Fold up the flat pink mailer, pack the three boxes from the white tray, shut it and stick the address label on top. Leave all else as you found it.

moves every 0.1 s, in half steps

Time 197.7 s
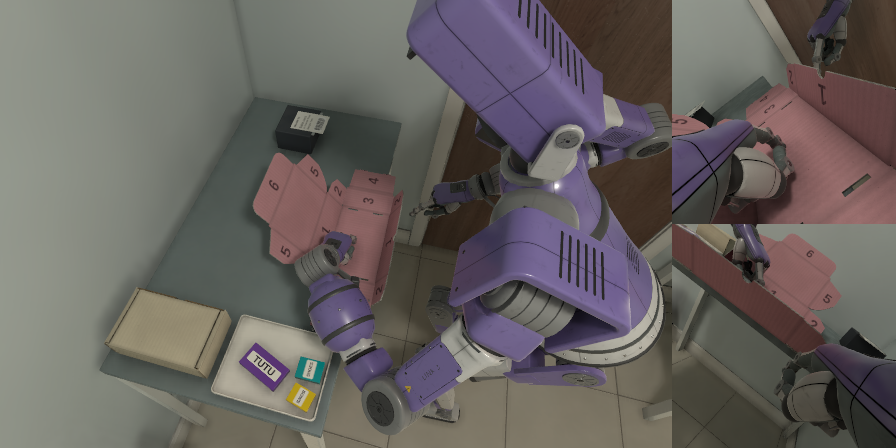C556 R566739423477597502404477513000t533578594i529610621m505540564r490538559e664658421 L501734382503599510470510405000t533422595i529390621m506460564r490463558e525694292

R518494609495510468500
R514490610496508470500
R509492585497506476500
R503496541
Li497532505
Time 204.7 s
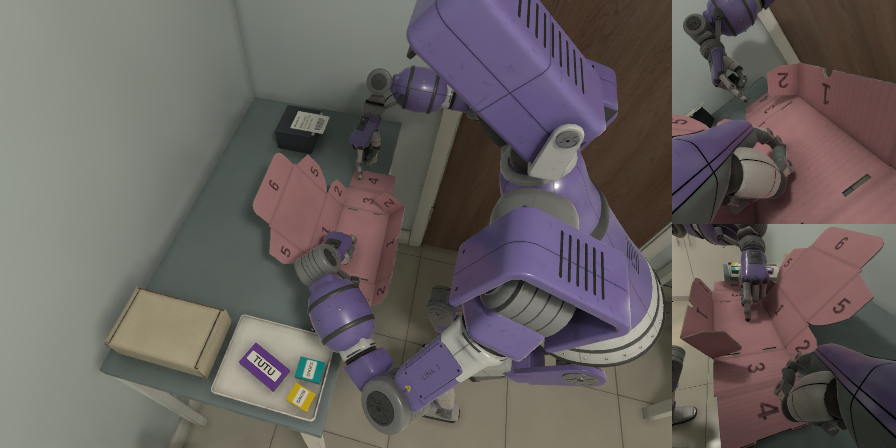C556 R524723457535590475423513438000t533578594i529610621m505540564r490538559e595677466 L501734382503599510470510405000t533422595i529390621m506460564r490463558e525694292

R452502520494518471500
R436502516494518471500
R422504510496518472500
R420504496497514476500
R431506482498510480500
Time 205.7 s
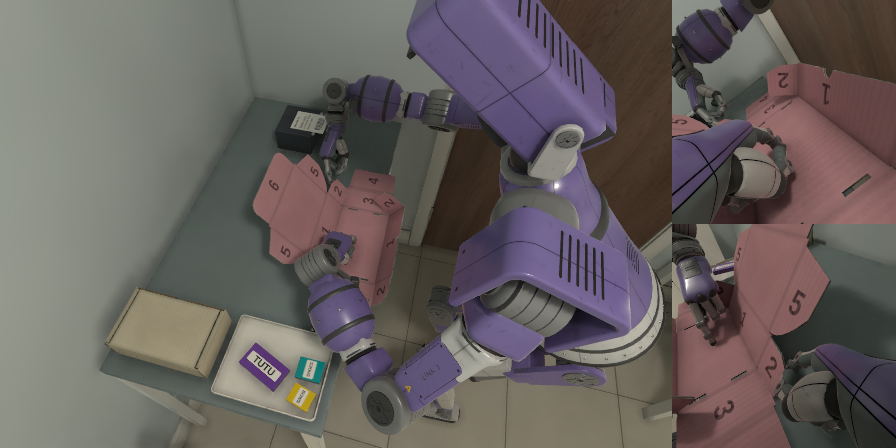C556 R508725450557574463423533446000t533578594i529610621m505540564r490538559e565677459 L501734383503599510470511405000t533422595i529390621m506460564r490463558e525694292

R541488491500492515500 Li497531505
R539480483503494520500
R536482473505496524500
R530486465505496524500
R523490456505496524500
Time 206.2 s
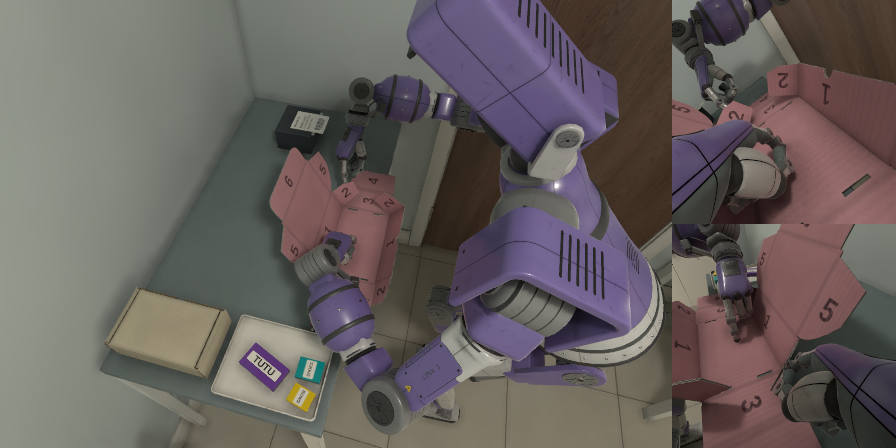C556 R517721444542585469420519443000t533578594i528609622m505540564r490538559e584681462 L501734382503599510470511405000t533422595i529390621m506460564r490463558e525694292

R515498450503496520500i502500500
R509508450502498516500
R500516450502500516500
R491520455504500515500i502501500
R482524457504500515500
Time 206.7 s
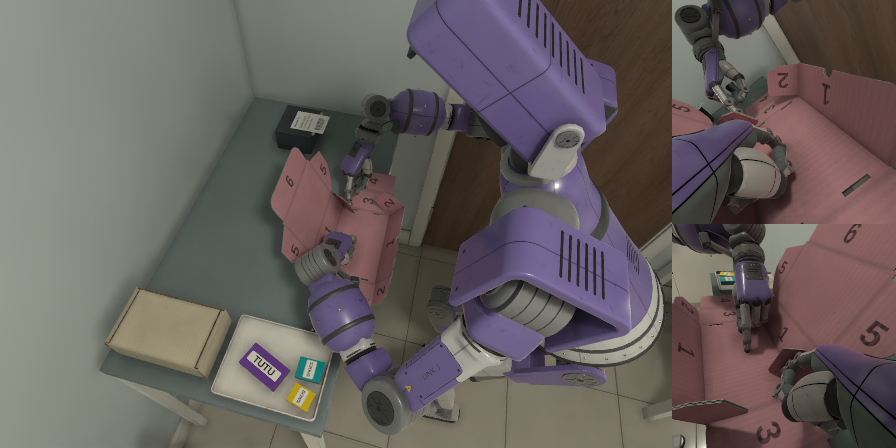C556 R517724431528592474418509443000t533578594i529609622m505540564r490538559e594685459 L501734382503599510470510405000t533422595i529390621m506460564r490463558e525694292

R475524463504502513500i501502499
R478520475503502510500i500502499
R487510489
R507498509499500498500
R526486526498498492500i499502499
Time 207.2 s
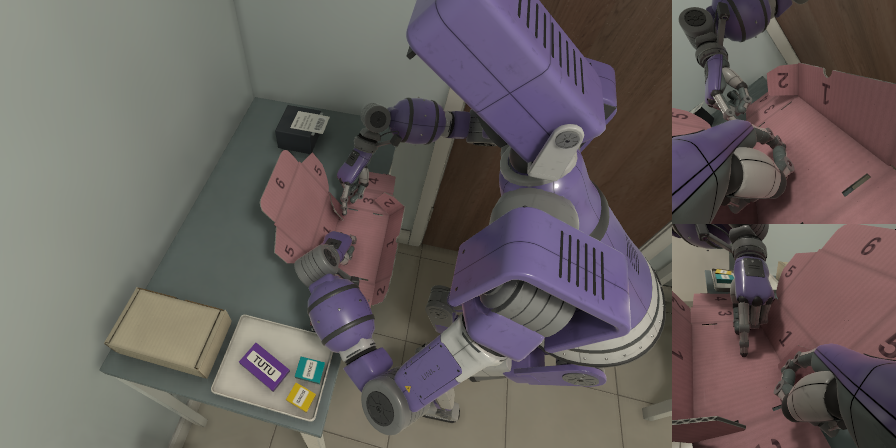C556 R515727429524594474417506444000t533578594i530610621m505540564r490538559e594688456 L501734382503599510470511405000t533422595i529390621m506460564r490463558e525694292

R530482539496498487500
R524486547493498483500
R512494551493498481500i499500500
R504500551495500483500i500499501
R499502534499500488500
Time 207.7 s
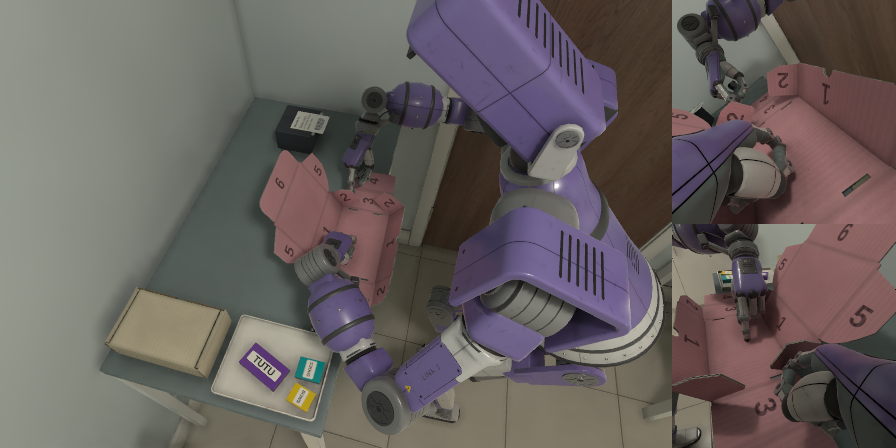C556 R520724441537588470419514442000t533578594i529611621m505540564r490538559e593683461 L501734382503599510470510405000t533422595i529390621m506460564r490463558e525694292

hold
Ri500499500
hold
hold
hold
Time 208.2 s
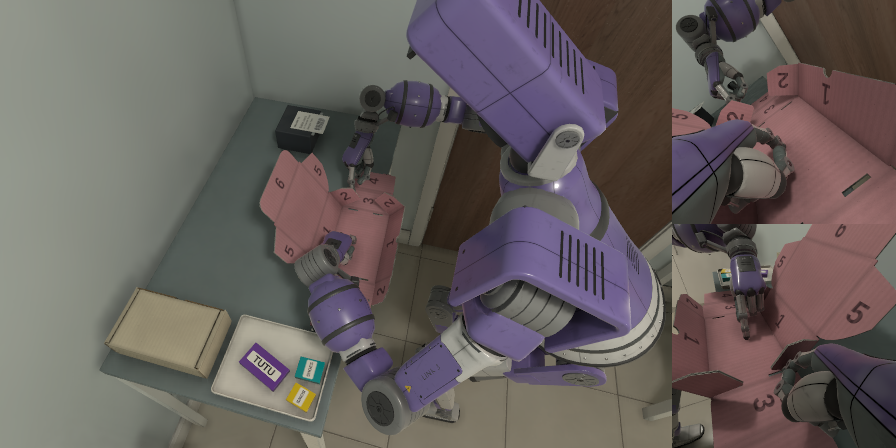C556 R520724441538588471420516442000t533578594i529610621m505540564r490538559e592682462 L501734382503599510470510405000t533422595i529390621m506460564r490463558e525694292

R531498514506512513500 L502512499
R561496526514526527500 L506494513
R577498524516528533500e651474489 L506484515
R579504515515524531500e640494450 L504484505i498520501
R584514510513522530500e633504419 L500480500493498504500i500505500
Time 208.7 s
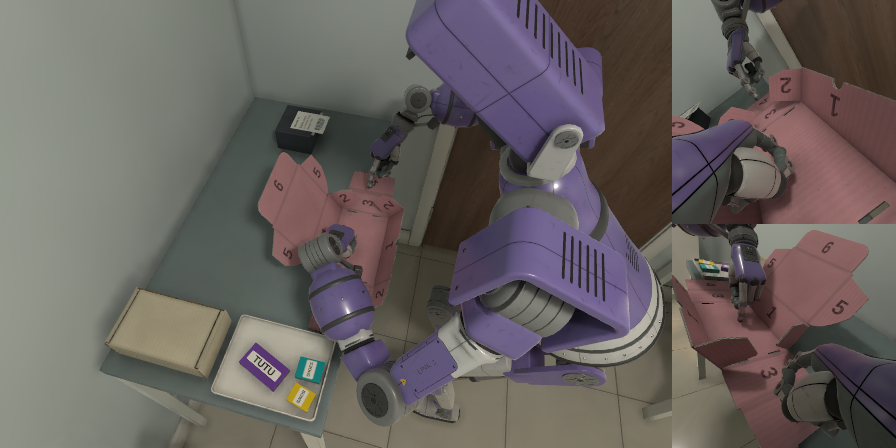C556 R534724446513596475409502459000t533578594i529610621m505540564r490538559e621679458 L503730385502600505469505405000t533423596i526416626m506460564r490463558e523694295

R598528501513520530500e638502391 L504460499497492503500i501487499
R609538494511518530500e627496369 L516448498496482501500i502477497
R616544490511518530500 L529458494496466499500t500499499i502477496
R613546489511518530500 L541476491496452499500
R609546488511516530500 L546484493498444499500i501494498
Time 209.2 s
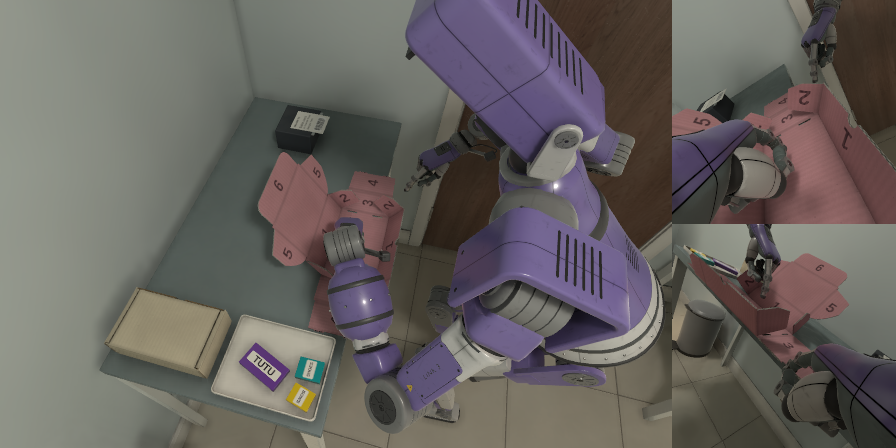C556 R564735445477597488406475477000t533578594i529610621m505540564r490538559e653676422 L509720383501600502499502400000t533422595i529392622m506460564r490463558e526696293

R595540492510514528500 L545484498498444499500i500498499
R557526494507510517500 L546484500496444499500e564534521
R518510497 L544484502496442499500
L541484507496444499500
L540482510496444499500
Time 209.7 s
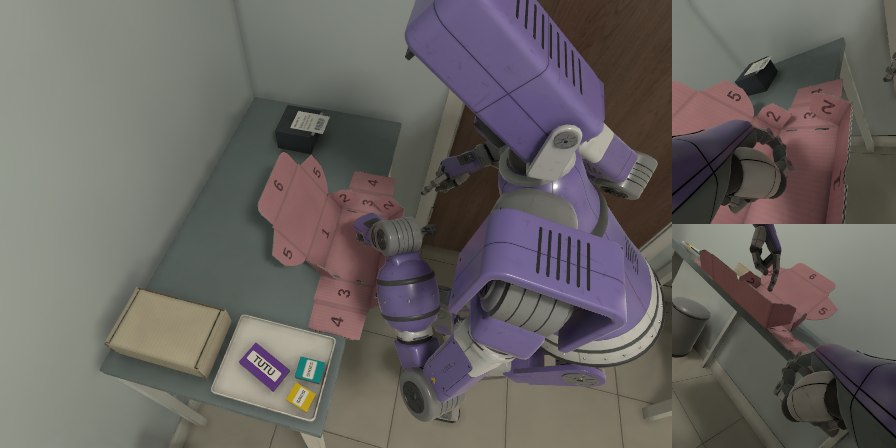C556 R574739445467594493408466481000t533578594i529610621m505540564r490538559e657675405 L521715384502600499550498413000t533422595i529391622m506460564r490463558e543704298

L538484510496444499500
L532486510496450499500
L519492507496470501500
L505498503498490501500
hold
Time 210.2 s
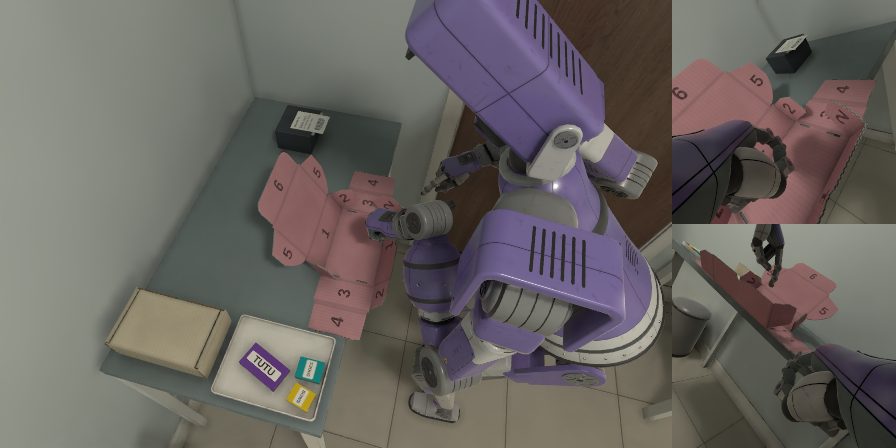C556 R574739445467594493408466481000t533578594i529610621m505540564r490538559e656675405 L527713385503600498573496432000t533422595i529391622m506460564r490463558e554707309

hold
Ri500501500
Rt506503500i500507497m500498508r500499502
Rt515510496i499516491m500506538r500498522 L500500500
Rt520516490i498527481m499551562r497527556
Rt517521483i498523483m498602540r493583553
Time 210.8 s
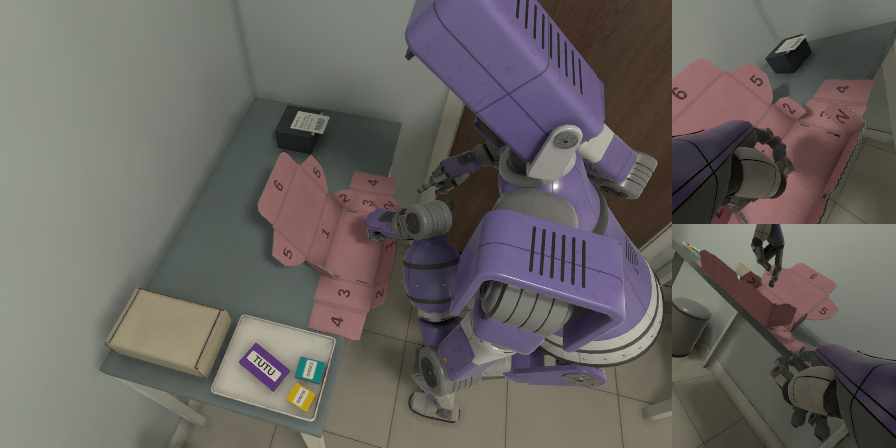C556 R574739445467594493408466481000t547586592i528625613m505545603r490535583e656675405 L527713385503600498573496432000t533422595i529391622m506460564r490463558e554707309

Rt510518481i498514489m498603505r493604520
Rt505510487i499508492m502564480
Rt498504495m501521485
Ri500503496m501509491r499510491
Rm500507493r499507493
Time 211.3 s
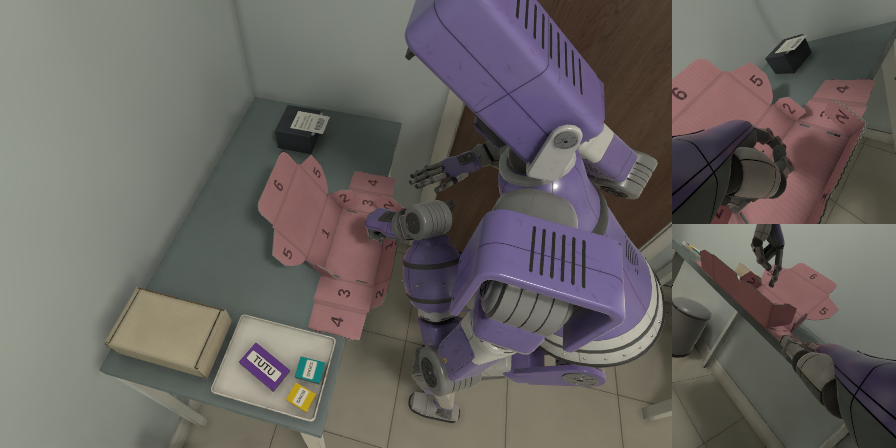C556 R574739445467594493408466481028t556604574i526643598m504650605r483640602e656675405 L527713385503600498573496432000t533422595i529391622m506460564r490463558e554707309

Rm500505495 Lt500508509i499500500m500501505r500500502
Rm500502498 Lt496533526i496501501m500498526r500504514
Lt490561531i494503502m499470554r498487549
Lt486572521i494504503m498447554r497456561
Lt487555507i496503502m499438534r497430547
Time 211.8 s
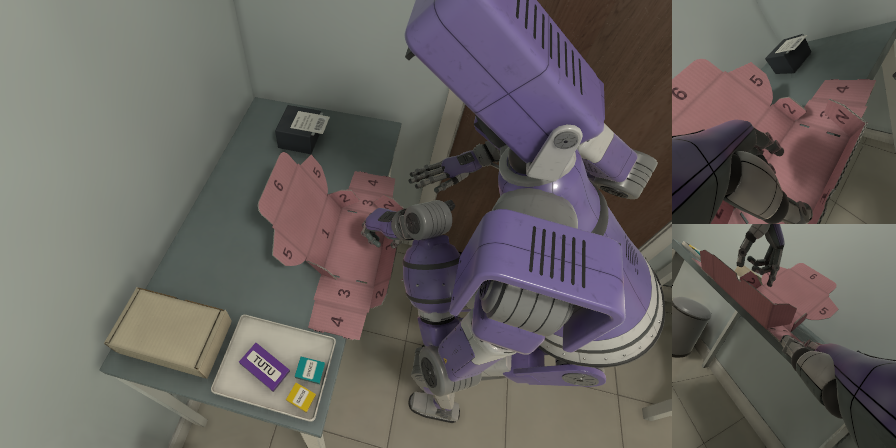C556 R574739445467594493408466481030t555604574i526643597m504653602r482645598e656675405 L527713385503600498573496432045t525475627i523393623m504438616r489455605e554707309

Lt490537497m500458510r499446518
Lt495518496m500479500
Lr500487498
R501508502 L500504500500496500500
R499538513500502500500 L503524503497484497500
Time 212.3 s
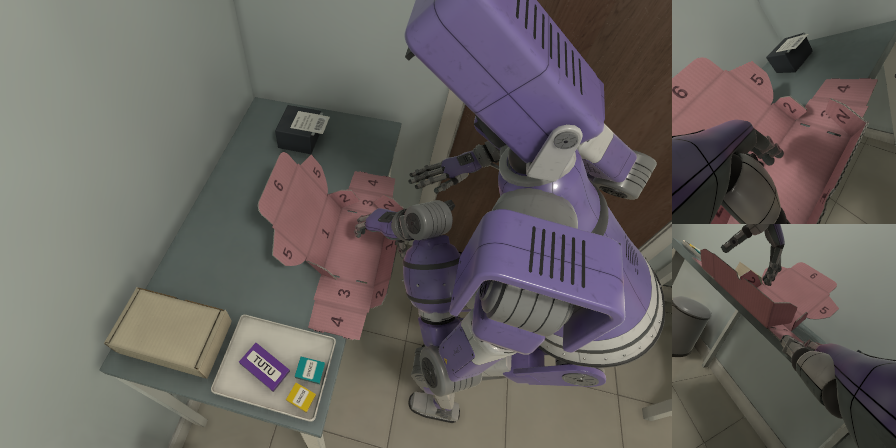C556 R574740445467594493408466481030t556604574i526643597m504653602r482645598e656675405 L527713385503600498573496432096t515512623i521394624m504394625r488395622e554707309

R497560519 L504542505493472491500
R498542515500502500500 L502546506491472490500
L497544505490476488500
L495542505492484486500
L491538507492494486500
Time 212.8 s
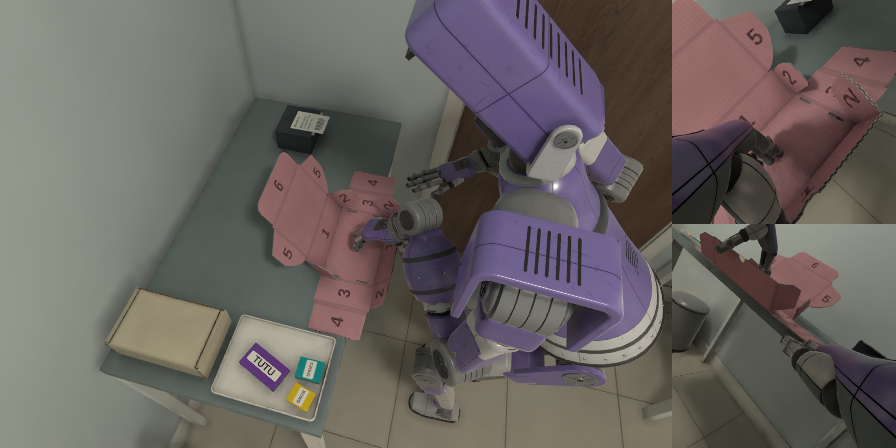C556 R574748448466594493408466482030t556604574i526643597m504654602r482645598e653680407 L527726387516598491585482451096t515512623i521394624m504394625r487393622e560708314

L490532503
L492526502499504498500
L501522510499506498500
L506520521497504497500m501495501
L511518530t500495502m502493501
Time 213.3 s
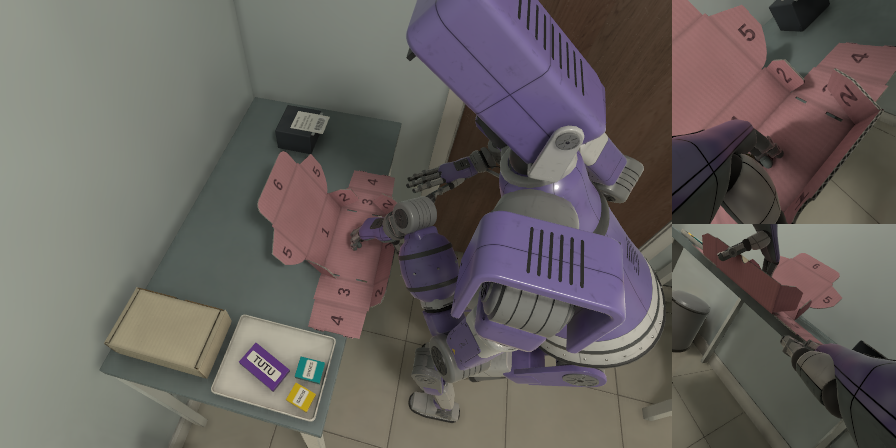C556 R574748447467594494408466482030t556604574i526643597m504654602r482645598e653680407 L526728390515598491585482450096t515515622i521394624m502398624r487393622e559707316

L513518530t500494502m503493501
L511518518m503492502
Lm504493502
Lm505493502
hold
Lm506492501
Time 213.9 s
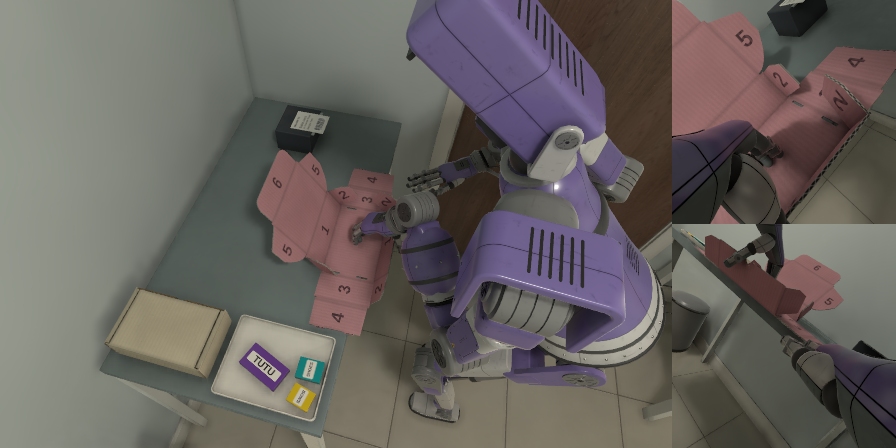C556 R574748447467594494408466482030t556604574i526643597m504654602r482645598e653680407 L527728393514599491585484450096t515510624i521394624m502396625r487393622e560707319

Lt501500500
Lt501501500m507491500
R499502502 Lt500502500
Lm507490500
hold
R499500502 Lm507489500
Lm507489499
Lm508489499
Lm508488498
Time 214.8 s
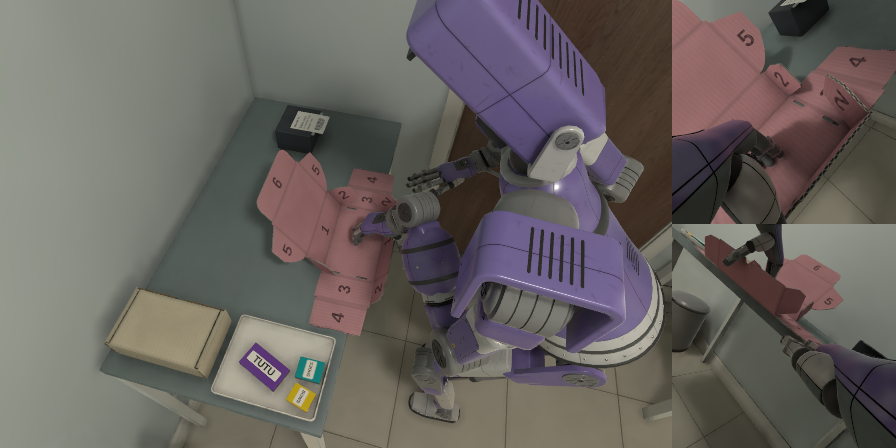C556 R574748448466594494408466482030t556604574i526643597m504654602r482645598e653680407 L527728393513599491585484451096t515512623i521394624m503395626r487393622e560707319

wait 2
Lm504495500
Lm503496500
Lm503497501
Lm502498501
Lm502499501
Lm501499501
Lm501500501
Lm500501502
hold
Lm500502502
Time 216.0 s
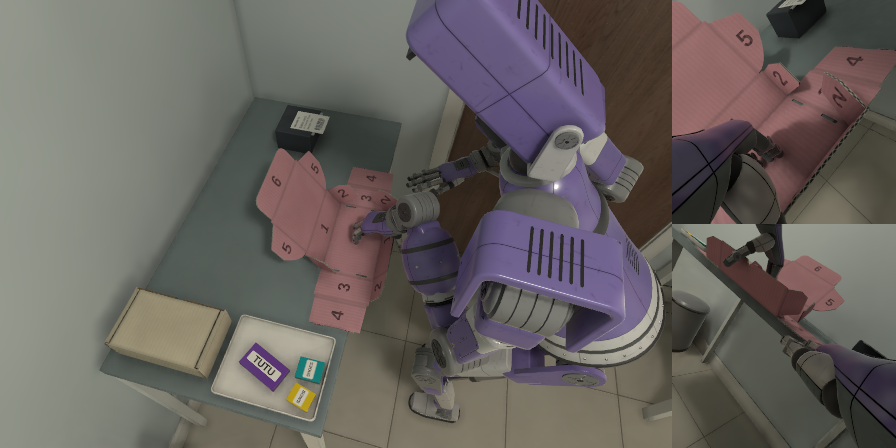C556 R574748448467594493408466482030t556604574i526643597m504654602r482645598e653680407 L527728394513599492585484449096t515512623i521394624m506390624r487393622e560707319

Lm500503502
Lm500503502
Lm499504502
hold
Lm499505502
Lm499506502
Lm499506503
hold
Lm499507503
hold
Lm499508503
hold
Lm499509503
hold
Lm499510502
hold
hold
L507518494m499510503
Lm499511503
hold
Lm500512503
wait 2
Lm500513503
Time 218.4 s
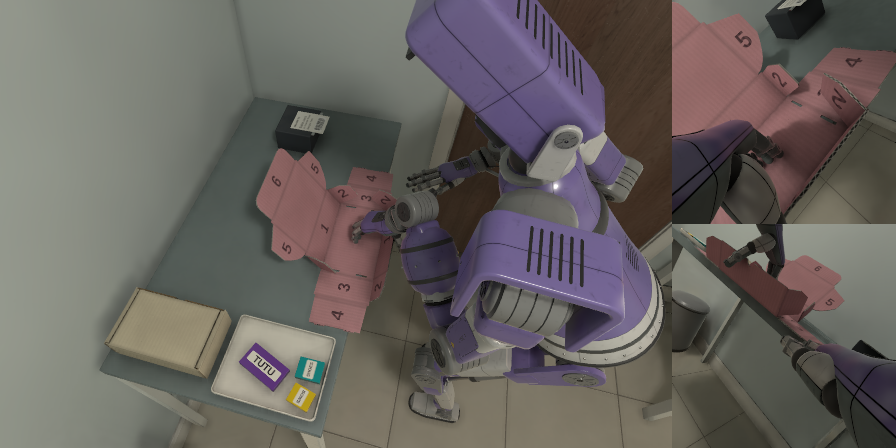C556 R574748448467594493408466482030t556604574i526643597m504654602r482645598e653680407 L527728394514599492584484449096t515512623i521394624m504392625r487393622e559707319

R493506490 L508518492
R476516465e497502490 L514518490e500500494
R469518457e501498498 L520518488m499514504
R483510476e504496501 L521518486m500516504
Re502498501 L519518486m500517504
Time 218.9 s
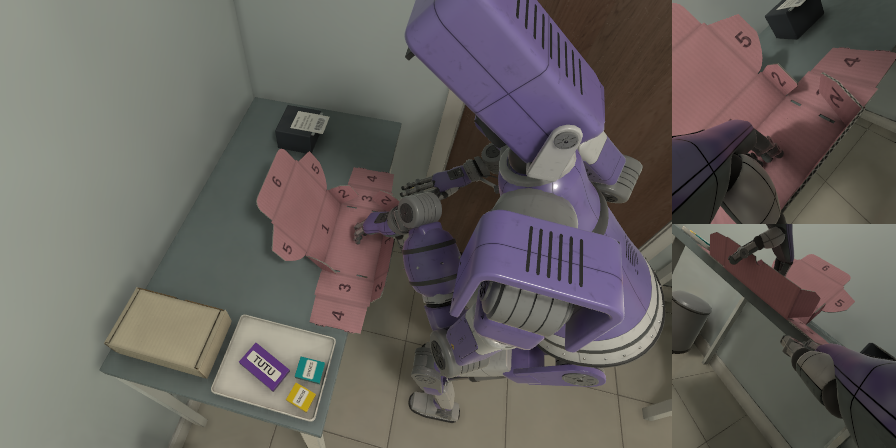C556 R569751441467594494408466482030t556604574i526643597m504654602r482645598e653680406 L528728393513599492584484449096t515512623i521394624m504388625r487393622e560707318

Lm500519503
R500500500 Lm500520503
Lm500521503
hold
L510518493m500520503
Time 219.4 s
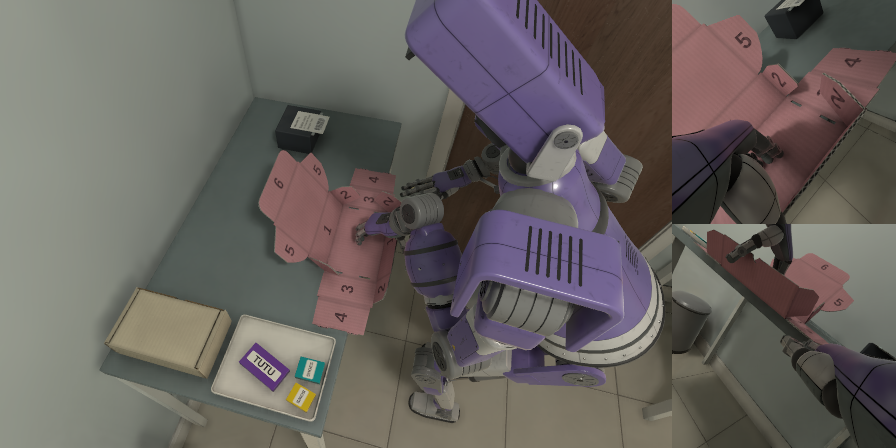C556 R569751441467594493408466482030t556604574i526643597m504654602r482645598e653680406 L529728393513599492584484449096t515512623i521394624m504391625r487393622e560707317

hold
R501500498 Lm501519502
hold
Lm501516502
L509518493
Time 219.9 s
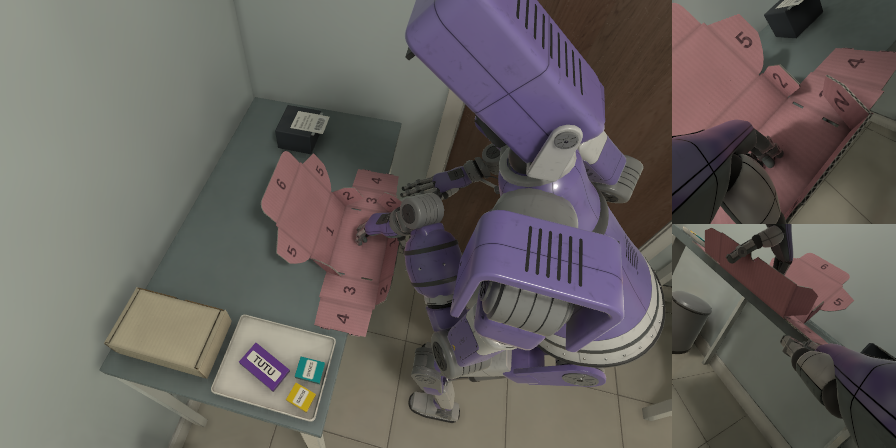C556 R569751441467594493408466482030t556604574i526643597m504654602r482645598e653680406 L529728393514599492584484449096t515512623i521394624m504399625r487393622e560707318

Lm500511503
Lm500509503
Lm500507503
Lm500506502
Lm500505502
Lm500504502
Lm500503502
Lm501502502
Lm501500502
Lm501499502
Lm500498501
Lm500498501
Lm500497501
Lm500496501
hold
Lm501495501
Lm501494501
Lm501493501
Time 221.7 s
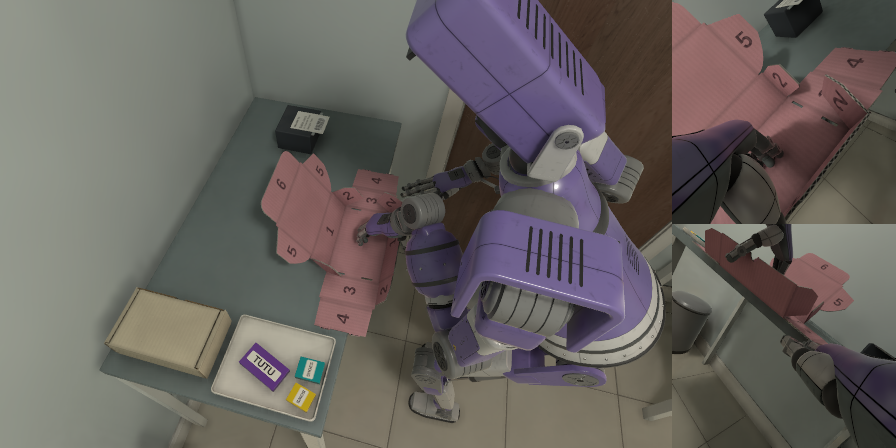C556 R570751441467594493408466482030t556604574i526643597m504654602r482645598e653680406 L530728392514599492585484449096t515512623i521394624m504397626r487393622e560707318

hold
Lm500492500
Lm500492500
Lm500491500
Lm500491500
Lm501490499
hold
Lm501489499
Lm501489499
Lm501488499
hold
Lm500488499
Lm500487499
hold
Lm500486499
hold
hold
Lm501486498
Lm501485498
hold
hold
Lm501484498
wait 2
R499502496 Lm501483497
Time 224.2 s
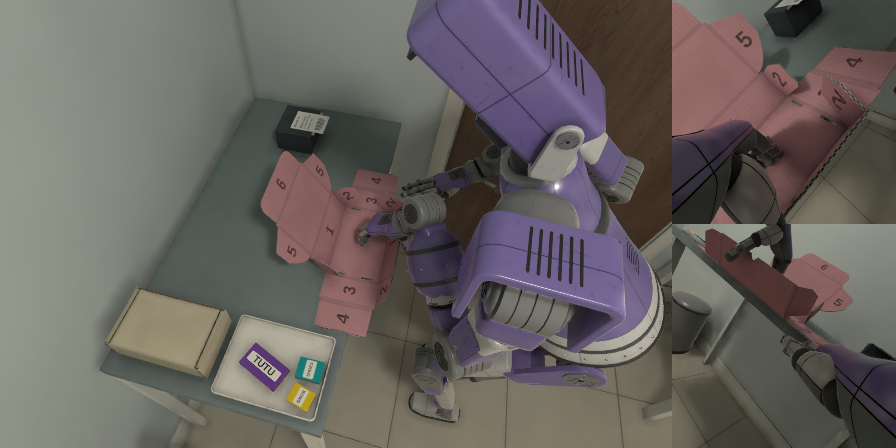C556 R570751441466594494408466482030t556604574i526643597m504654602r482645598e653680406 L530728392514599492585484449096t515512623i521394624m504395626r487393622e561707317

R497502490
R482502497
R464504506
R455504511 Lm501483497
R458502512500498500500
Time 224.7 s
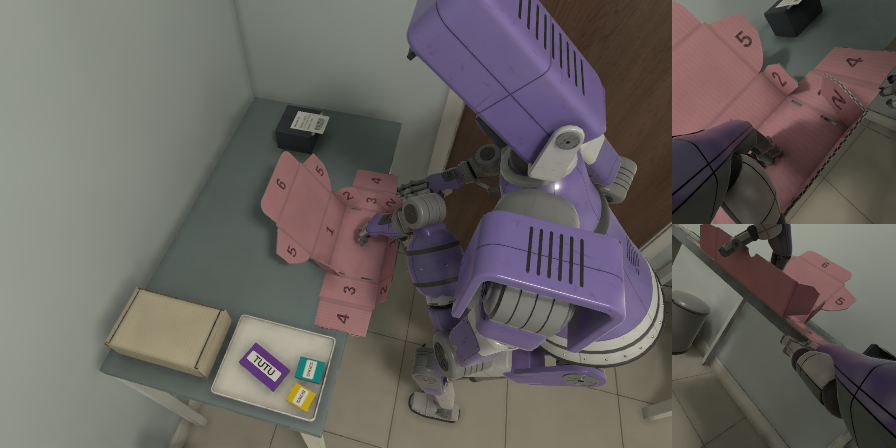C556 R564751441466594493408466482030t556604574i526643597m504654602r482645598e650682408 L530728392514599491585484449096t515512623i521394624m504395626r487393622e561707317

R473488516499490504500 Lm501482496
R485476519498480507500
R489472520498474509500
R488472516497474511500m500501499 L499520496495504491500
R486474510495476512500 L495520489495516491500m500486497
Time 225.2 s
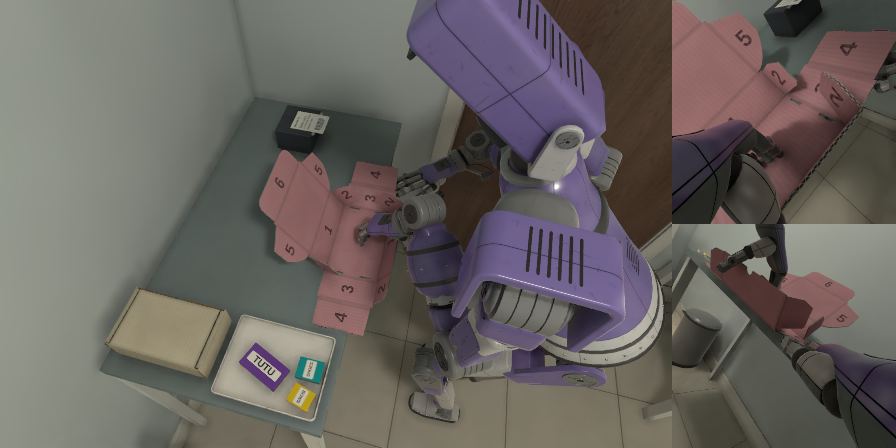C556 R559746445462592486415460467029t556604574i526643597m504652604r482645598e647684419 L530728392514599492584484449096t515512623i521394624m504389624r487393622e561707317

R485474506493476512500 L493518481493528491500m500489498
R484476500493476512500 L490518478493534491500m500491499
R482476497495478512500 L490516478493536491500m500498501
R484476488494482510500m501502497 L489516476494536493500m500503502
R486478481494486508500 L488516479494536493500m500506503e450490464
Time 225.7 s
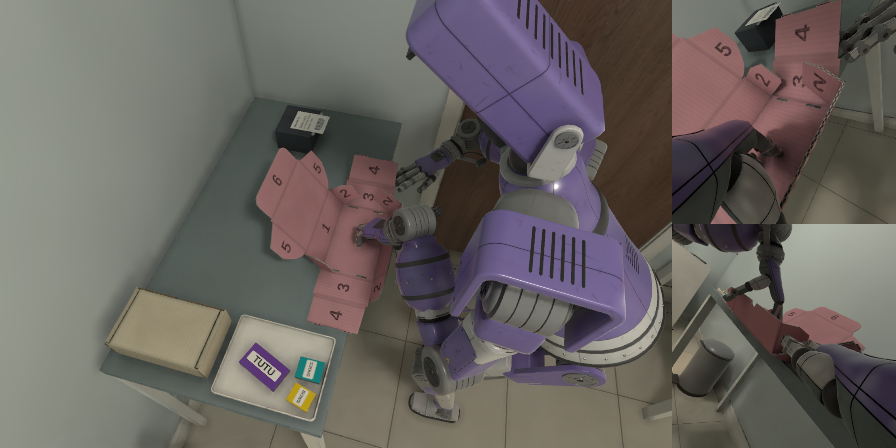C556 R555739444457586473427450453028t556604574i526643597m503651605r482645598e643685427 L528728387510599487566484427096t515512623i521394624m504379622r487393622e554707309

R487478477495490505500m502503496 L488516479493536491500m500508504e445488468
R487480475495492505500m502505494 L488514479492536492500m500512505
R486482473495492505500m502505494 L487516477492536494500m501514505
R486484471495492505500m502504494 L487516477492536494500m501519505
R487486468495492505500 L487516477492536492500m502521506
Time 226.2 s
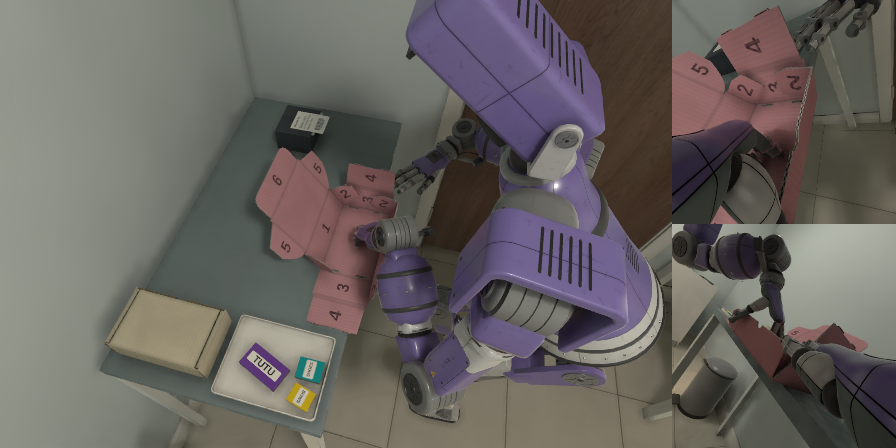C556 R551733436456583466434444450030t556604574i526643597m504654601r482645598e642686427 L523728383505599485540484410096t516512623i521394624m503379622r487393622e543704300

R489488468495494504500 L488516479490534493500m502523506
R493482467491496496500m501504495 L494516485490522494500m502523505
R497478461486496487500 Lt499499500m503523504
R501482458482496482500m501503497 Lt499498500m502521503
R503490460482498480500m501501500 L504518491t499497501m502517503
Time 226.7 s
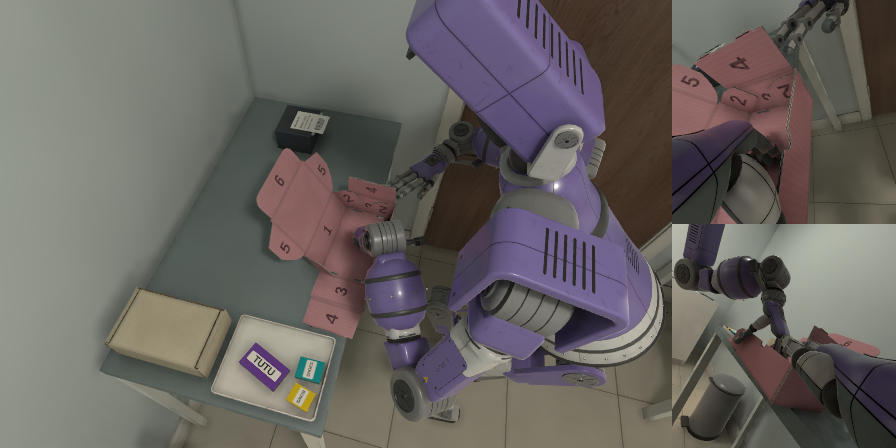C556 R550729426462581456432443453032t556604574i526643597m505658595r482645598e643685427 L521728382503599484525484405096t516512623i521394624m504396625r487393622e538702298

R505500465483498476500m501499502 Lt499496501
R506506476485496475500m500498503 Lm501508502
R502506485489496484500m500494507e496492522 Lt499496501m501506502
Rm500492511 Lt499497501m501505502
Rm500491512 Lt499497501m501503502
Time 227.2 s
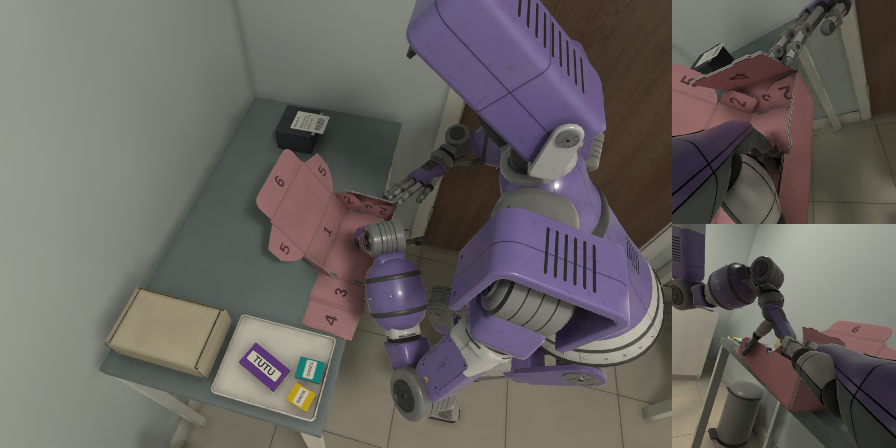C556 R551728420475580445425448459033t556604574i526643597m505660593r482645598e643683431 L521728381503599484525484405096t516510623i521394624m504401626r487393622e538702298

Rm499490512 Lm501502502
Rm499493509 Lm501500502
Rm499492510 Lm501499502
Rm499491510 L502518493m501498502
Rm499490511 Lt499498500m500497501
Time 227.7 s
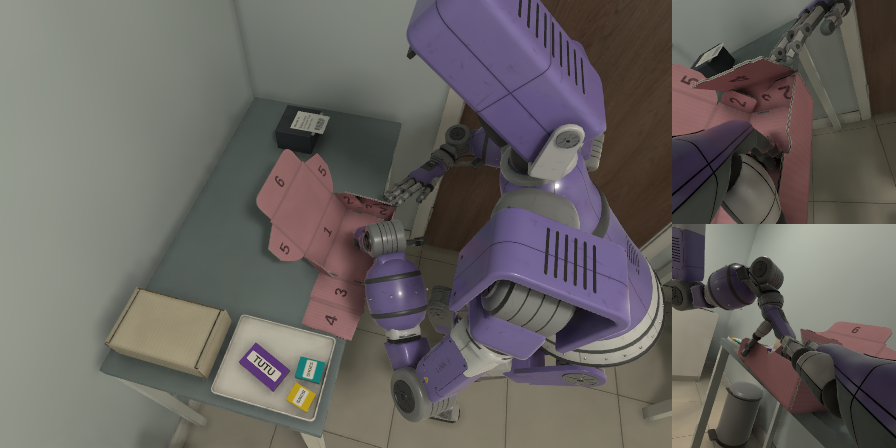C556 R551728420475579445425448459032t556604574i526643597m505658597r482645598e643683431 L521728381503599484525484405096t516509624i521394624m505400626r487393622e538702298

Rm499489512 Lt498499499m500496501
Lm500495501
Rm500490511 Lm500493501
Rm500489512 Lm500492500
Rm500489512 Lm500491500
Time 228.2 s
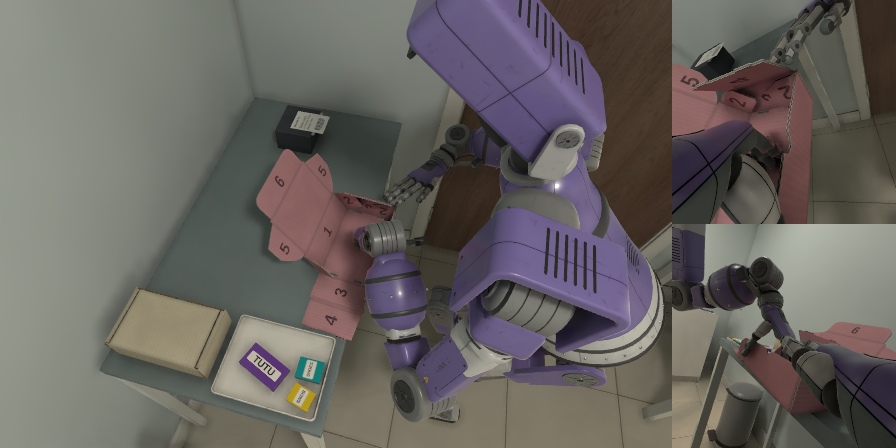C556 R551728420475579445425448459031t556604574i526643597m504656599r482645598e643683431 L521728381503599484525484405096t514508623i521394624m504400626r487393622e538702298

Rm500488513 Lt500500501m500490500
Lt501500500m500489500
Rm500488512 Lm500488499
Lm500487499
Lm500486499
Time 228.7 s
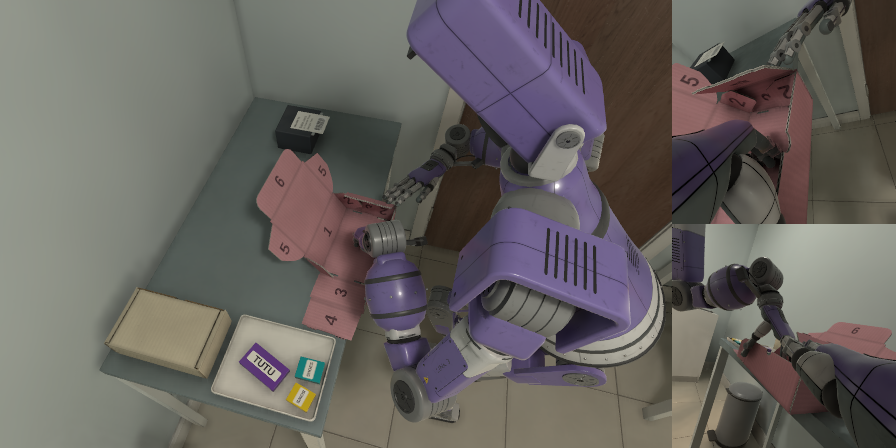C556 R551728420474579445425447459029t556604574i526643597m504653602r482645598e643683431 L521728381503599484525483405096t515508623i521394624m504398626r487393622e538702298

Lt500503500m500486499
R502508501 Lt500504500m499485498
Lt500504500m499484498
Lm499483498
Lm499482498
Lm499482497
Lm499481497
Lm499480497
Lm499480496
Rm501490509 Lm499479496
Rm501491509 Lm499478496
hold
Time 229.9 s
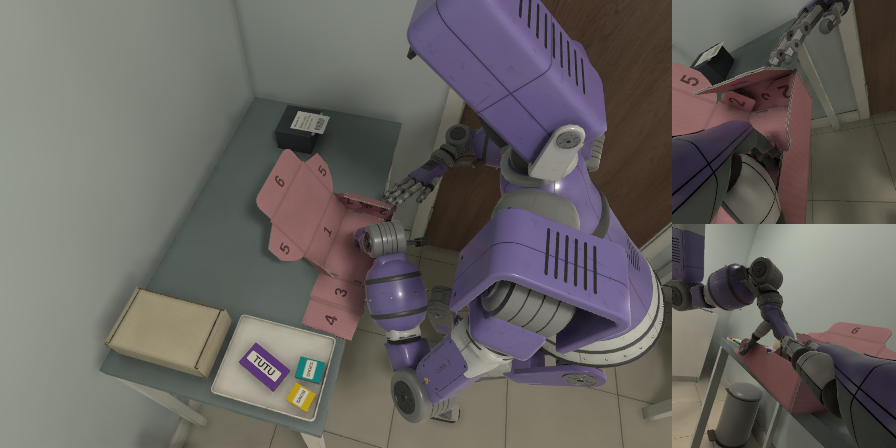C556 R551728420474579445425448459029t556604574i526643597m504653603r482645598e643683431 L521728381503599484525483405096t515513623i521394624m504397626r487393622e538702297

Lm499477495
hold
R489506497503502497500m501491509
R470506490503510497500
R452508491502510499500 Lm499490497
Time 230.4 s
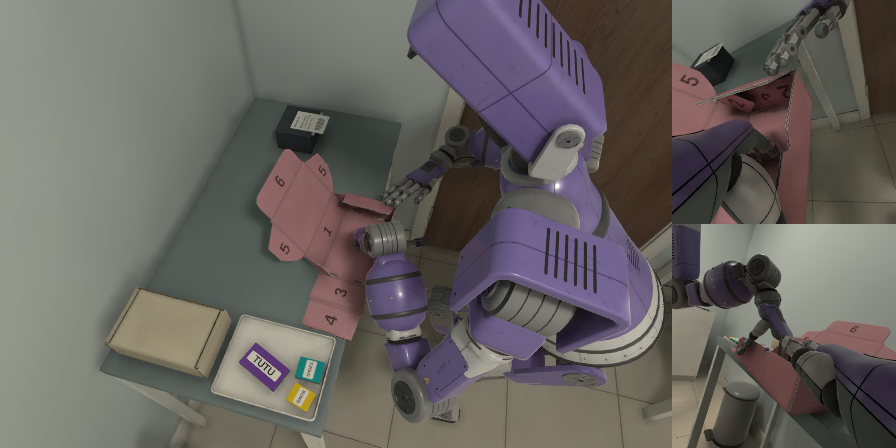C556 R549728419473579446424448462028t556604574i526643597m508650606r482645598e643684429 L521728381503599484525484405096t515513623i521394624m504383623r487393622e538702297

R442512500501502504500 Lm500495499
R440518515503490510500m497495505 Lm500499501
R442522529502478514500m496496504 Lm500503502
R440524538502472516500m495497503 Lm500506503
R441522540503472518500m495497503 Lm501509504
